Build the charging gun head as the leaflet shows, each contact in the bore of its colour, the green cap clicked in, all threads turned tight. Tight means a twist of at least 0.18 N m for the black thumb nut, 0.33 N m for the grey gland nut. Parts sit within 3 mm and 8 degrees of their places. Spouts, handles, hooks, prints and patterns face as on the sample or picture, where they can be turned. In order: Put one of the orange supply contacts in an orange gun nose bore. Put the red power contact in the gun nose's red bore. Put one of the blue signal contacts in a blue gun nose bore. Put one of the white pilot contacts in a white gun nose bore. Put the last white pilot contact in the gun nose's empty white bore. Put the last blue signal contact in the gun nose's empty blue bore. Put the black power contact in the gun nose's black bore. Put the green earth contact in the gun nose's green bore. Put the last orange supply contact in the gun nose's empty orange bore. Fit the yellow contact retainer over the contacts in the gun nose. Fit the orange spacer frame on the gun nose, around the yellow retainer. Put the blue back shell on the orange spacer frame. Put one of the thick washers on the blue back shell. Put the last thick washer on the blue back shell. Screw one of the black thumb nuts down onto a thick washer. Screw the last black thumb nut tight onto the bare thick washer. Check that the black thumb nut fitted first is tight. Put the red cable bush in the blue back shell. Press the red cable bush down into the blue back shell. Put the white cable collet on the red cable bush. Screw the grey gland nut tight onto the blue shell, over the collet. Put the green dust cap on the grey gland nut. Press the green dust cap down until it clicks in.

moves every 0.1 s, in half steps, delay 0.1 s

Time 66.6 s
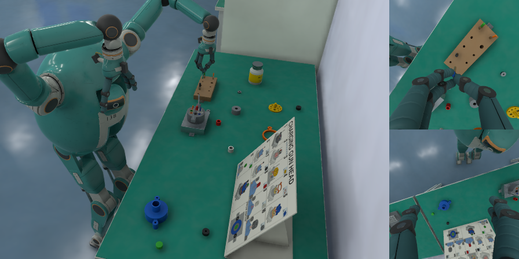C540 R444672487500600500548500588126t500425646i512574647m488574647e374626465 L522727626492600503593506537000t500507645i512492647m488497646e476662678

L491474393500522500500
L491476393500522500500
L489476392500520502500
L489480392500520500500
L490482390498522500500e571524409
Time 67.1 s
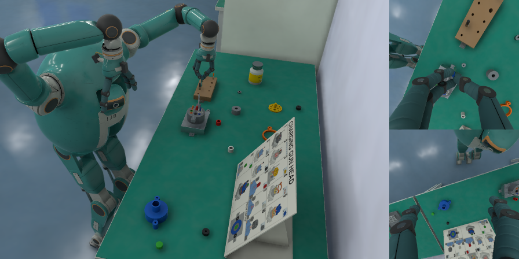C540 R444672487500600500548500588126t500425646i512574647m488574647e374626465 L519721597493600505598506518000t500507645i512492647m488497646e498679662

L490484388498522500500e558494407
L489490392500520500500e547484407
L489508402500520500500e536484413
L492536419500520500500e529504430
L496558453498518500500e517522462
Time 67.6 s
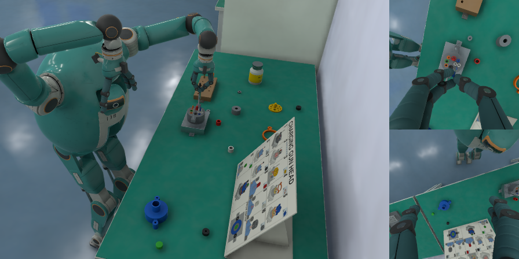C540 R444672487500600500548500588126t500425646i512574647m488574647e374626465 L517722569494600507600506499000t500507645i512492647m488497646e510677638

L497576483498516500500e508536491
L500562500498510500500e501528506
L500542502
L500520500
L500506500
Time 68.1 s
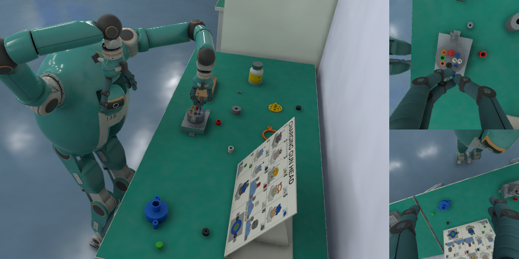C540 R444672488500600500548500588126t500425646i512574647m488574647e374626465 L516736567494600507599506491000t500507645i512492647m488497646e512684637

hold
hold
hold
L500500500502500500500
L500502498504500499500
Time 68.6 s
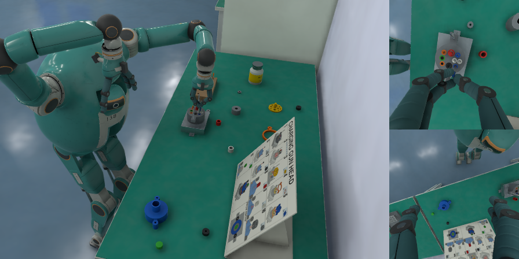C540 R444672487500600500548500588126t500425646i512574647m488574647e374626465 L516736568494600507599507491000t500507645i512492647m488497646e512684637

L500504498504500499500
L500504500
L500504500
L500504500
L500504500
